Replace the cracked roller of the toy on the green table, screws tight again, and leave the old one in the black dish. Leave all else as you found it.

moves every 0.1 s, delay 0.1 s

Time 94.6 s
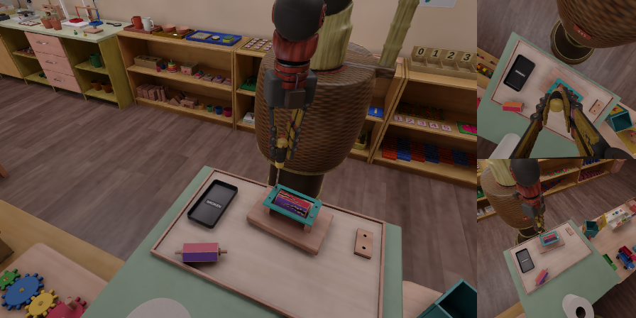C541 R526596371500600500596500526024e544435417

R500499502500440500500
R500499502500441500500
R500499502500441500500
R500498502500441500500
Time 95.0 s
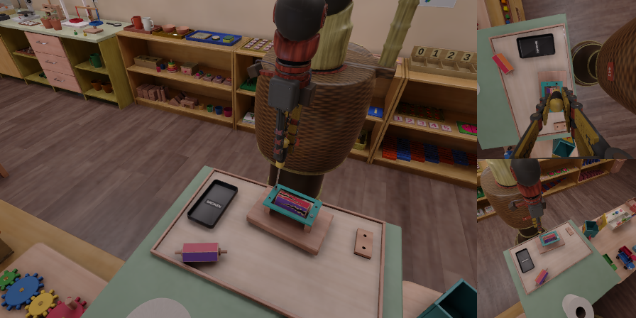C541 R526596371500600500543500590024e545435417

R499498502500441500500
R499499502500441500500
R499499502500441500500
R499498502500445500500
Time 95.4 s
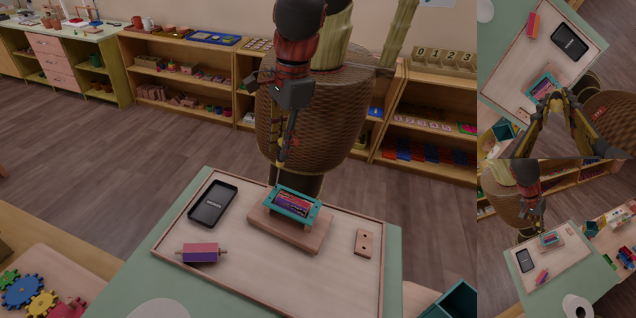C541 R526596371500600500460500592024e545434417

R499498501500465500500
R500499501500486500500
R500499501
hold
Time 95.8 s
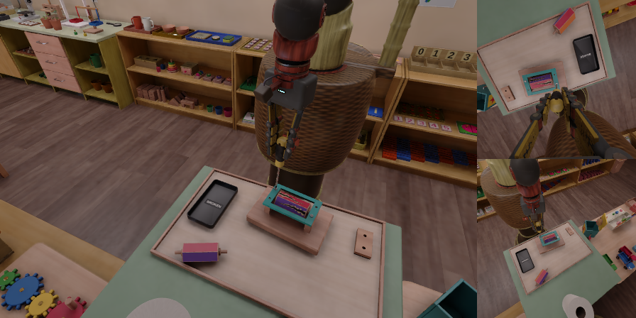C541 R526596371500600500426500567024e544434417

hold
R499496501500499500500
R499494501500502500500
R500495501500524500500
R500497501500547500500
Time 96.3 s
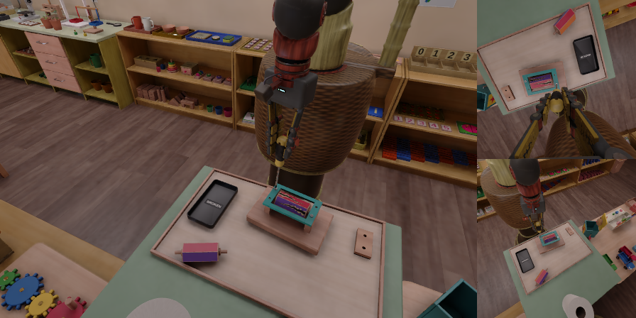C541 R526595371500600500426500567024e545434418

R500499501500559500500
R500499501500561500500
R500499501500562500500
R500498500500562500500
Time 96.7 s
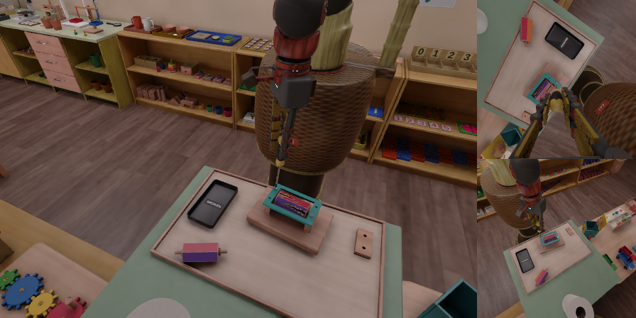C541 R526595371500600500493500600024e545434418

R500498500500562500500
R499498501500562500500
R499499501500562500500
R499499501500562500500
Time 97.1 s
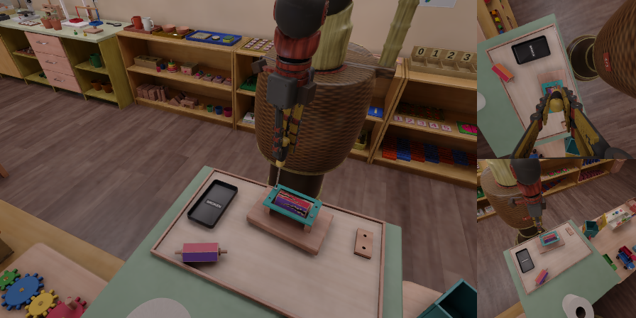C541 R526595371500600500574500567024e545434418

R499499501500561500500
R499498501499561500500
R499498501500562500500
R499498501500562500500
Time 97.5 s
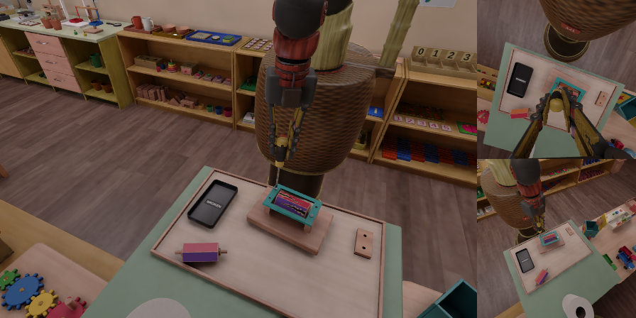C541 R526595370500600500599500485024e545434417

R499499501500562500500
R499499502500562500500
R499498502500562500500
R499498502499562500500
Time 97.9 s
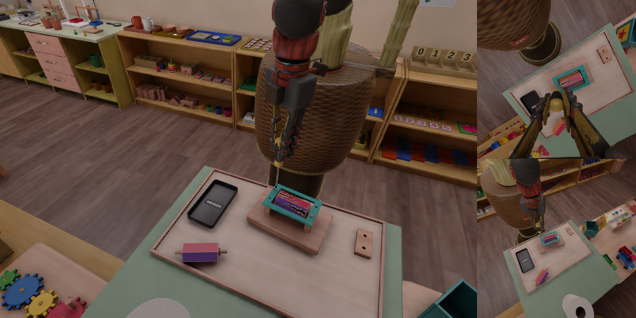C541 R526595371500600500549500413024e545434417

R500498502499562500500
R500499502500562500500
R500500502500562500500
R500502502500557500500
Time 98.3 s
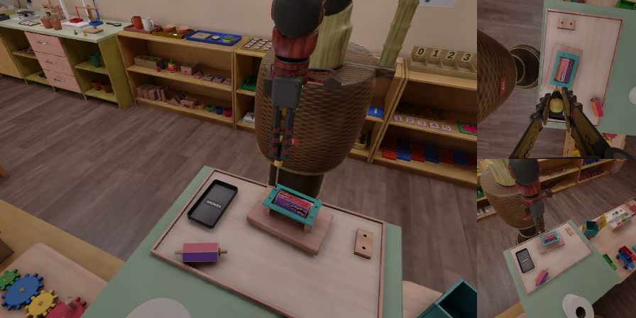C541 R526595371500600500463500407024e545434418

R500503502500534500500
R500503502500508500500
R499501502499490500500
R499501502499482500500
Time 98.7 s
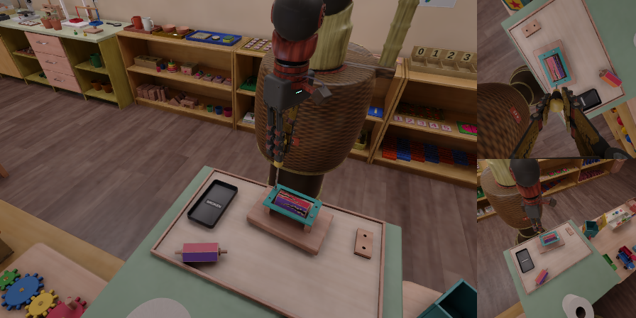C541 R526596371500600500422501437024e544435416

R499501501500478500500
R500501501500477501500
R500501501500473501500
R499501501499467500500
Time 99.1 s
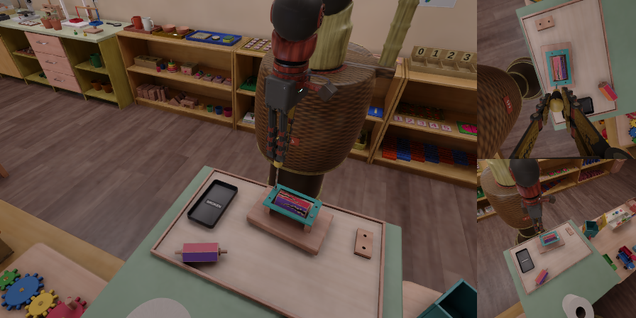C541 R526596371500600500442501418024e544435416

R499501501499455500500
R499501501499445500500
R500501501499440500500
R500501500500439500500
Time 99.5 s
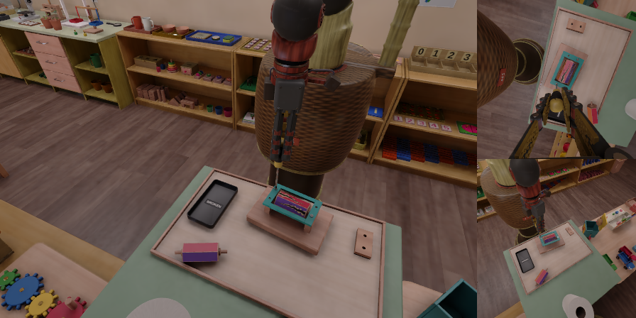C541 R526596371500600500500500400024e544435417

R500500500500439500500
R501500501499439500500
R501500502499439500500
R501500502499439500500
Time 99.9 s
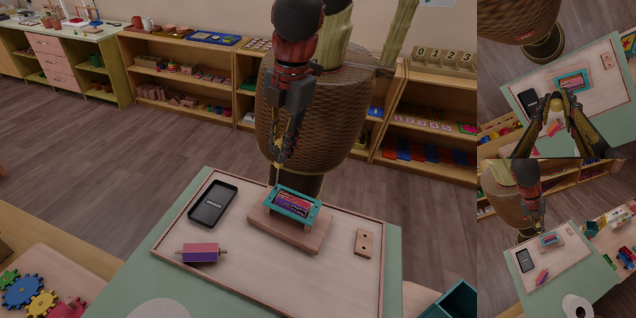C541 R526596371500600501576500435024e544435416

R501500501499440500500
R500500501500440500500
R500500502500439500500
R501500502500439500500
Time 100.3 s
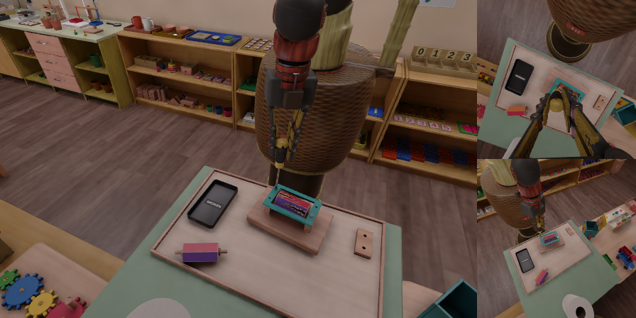C541 R526596371500600500599500515024e544435417

R501500502500439500500
R500500502500439500500
R500500503500439499500
R500500503500439500500
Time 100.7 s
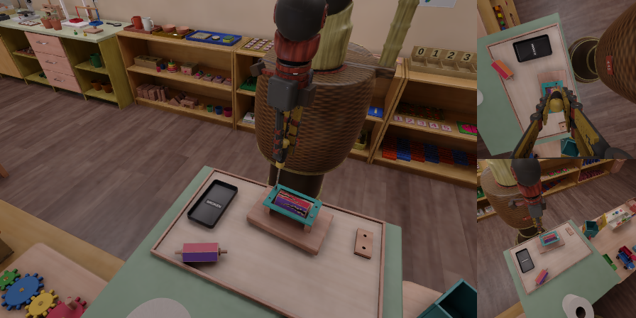C541 R526596371500600500553500585024e545435417

R500500503500439500500
R500500502500439500500
R499500502500439500500
R499500502500443500500
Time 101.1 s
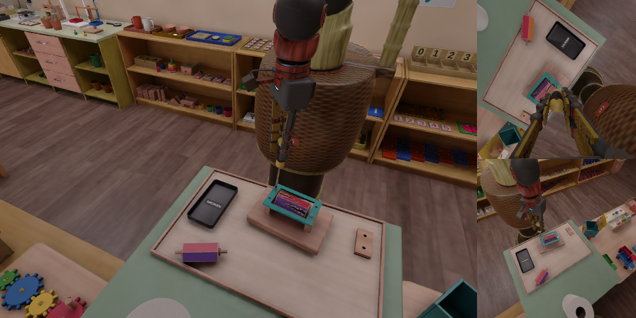C541 R526596371500600500469500595024e545435417

R499500502500463500500
R500500502500485500500
hold
hold
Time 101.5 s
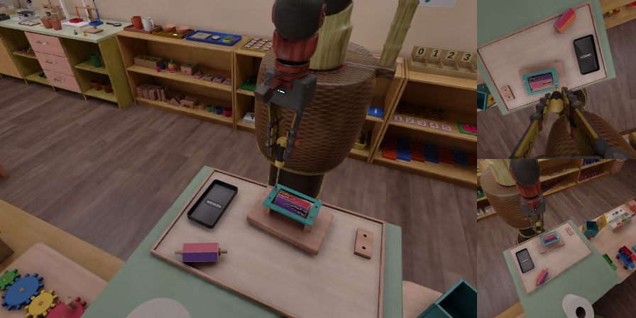C541 R526596371500600500425500566024e544435417

R500495502
R500491501500501500500
R500490497500509500500
R500493493500519500500
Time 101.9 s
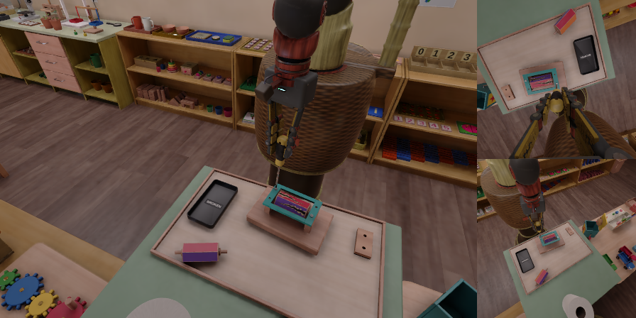C541 R526595371500600500425500566024e545434418

R501493485500534500500
R501493478500547500500
R501494475500554500500
R501496474499556499500
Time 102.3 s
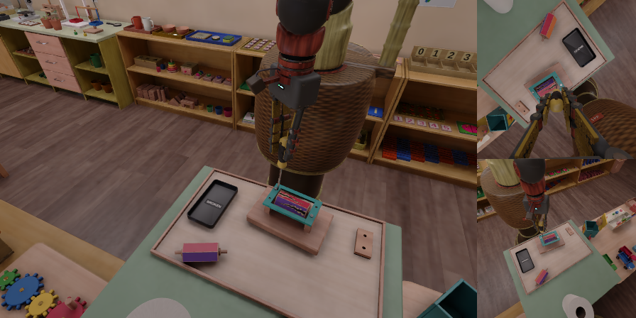C541 R527592365500600500462500593024e546434416

R500497476498556498500
R499498478497556496500
R497499480496556494500
R497500482494556494500
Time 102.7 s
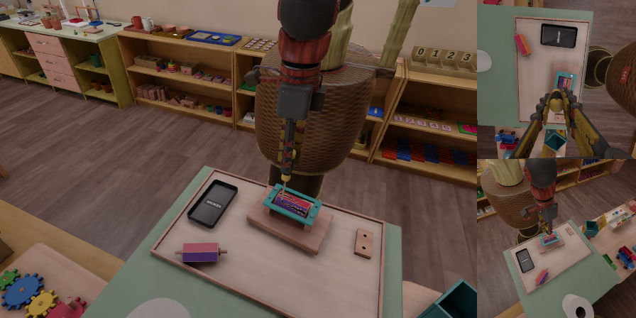C541 R527591354502600498541501591024e545435411

R499503485493556494500
R502507487493554496500
R505508490494542498500
R507507492495530500500
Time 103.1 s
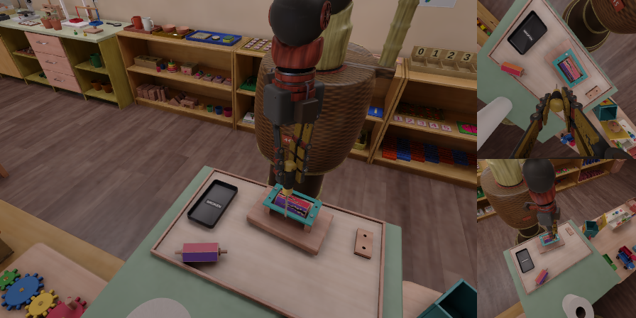C541 R527593347504599486594501533024e543437409

R507506493496524500500
R506506494496523500500
R505506494497523501500
R506505494497521501500e506503484
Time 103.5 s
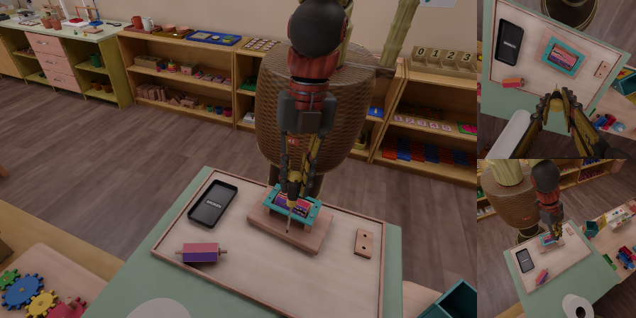C541 R529597343497598480600502494024e545437406

R506504494497518501500e507505490
R506504495497518501500
R506504496497518501500
R505502496496518501500
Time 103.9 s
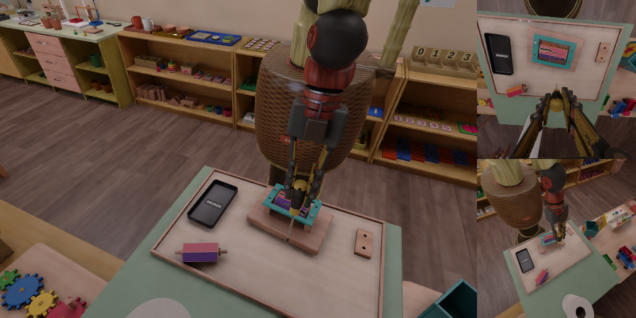C541 R532600340490597478594503467024e549440403

R505504495496519501500
R507507491496525501500
R510509487496532502500
R512510483495537503500
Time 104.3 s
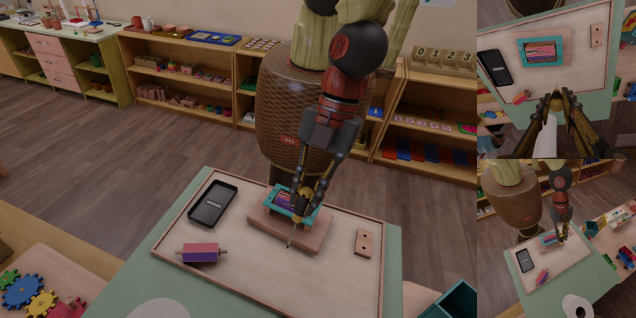C541 R535602337481596478580502440024e554448408

R514513476495543505500
R515516469495549506500
R512517467497547506500
R507516469498541506500
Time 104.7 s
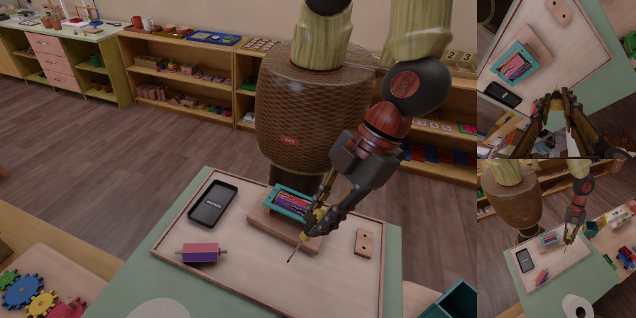C541 R540608327464593490531502405024e562463400

R504514471498537505500
R507517473498533503500
R511522475498529500506
R517526479496519493500
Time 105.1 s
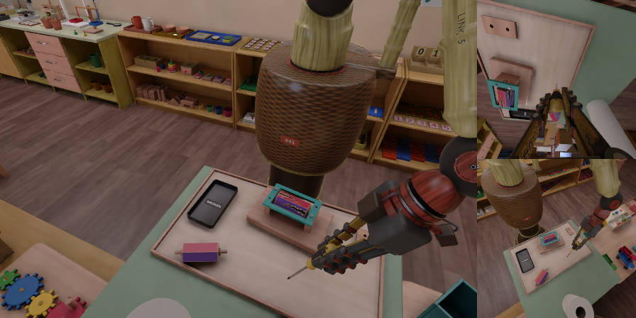C541 R544616314458590512475501403024e566479380

R522527484493507487500
R522531491491501483500
R519534494491499482500
R514533494491499482500
